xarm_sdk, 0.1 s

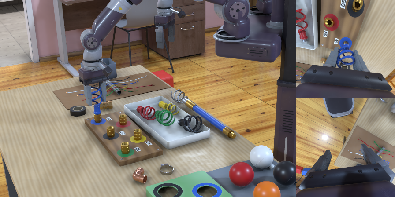R 414 27 177, 0 0 -100, 0 100 0, 94. L 444 531 104, 0 0 -100, 54 84 0, 44. Camera -514 1854 803, 45 -80 -40, -88 -47 -4
right.set_servo_cartesian([413.8, 26.8, 177.3, -179.9, -0.2, -180.0])
right.set_gripper_position(850)
left.set_servo_cartesian([443.7, 530.6, 104.3, 180.0, 0.1, 147.5])
left.set_gripper_position(402)

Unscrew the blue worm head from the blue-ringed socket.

right.set_servo_cartesian([413.1, 26.9, 177.5, -179.9, -0.1, -180.0])
left.set_servo_cartesian([439.7, 531.0, 104.9, 180.5, -0.2, 178.7])
left.set_gripper_position(331)
